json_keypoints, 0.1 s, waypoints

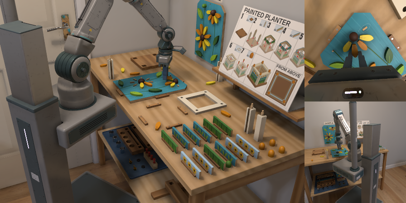R 515 -154 47, 0 0 -100, -93 -36 0, 18. Base. Camera -777 -992 739, 72 51 -48, 58 -82 -1
{"arm": {"points": [515.2, -153.7, 166.8, 532.9, -147.1, 46.8, 497.6, -160.6, 46.8]}, "base": [0.0, 0.0, 0.000]}

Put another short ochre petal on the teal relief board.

{"arm": {"points": [514.2, -151.6, 154.4, 523.6, -148.1, 34.4, 504.9, -155.3, 34.4]}}
